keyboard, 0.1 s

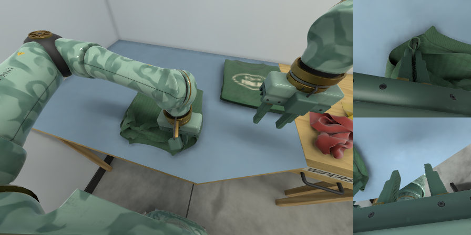R 236 270 195, 1 100 -1, 95 -1 -30, 44. L 22 384 199, 13 99 -4, -94 14 30, 4. Base. Head 17 53. Camera 1240, 0 80 60, 100 0 0

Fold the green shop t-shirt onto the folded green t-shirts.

R> a1 f1 L> a1 r8 w1 j1 x4
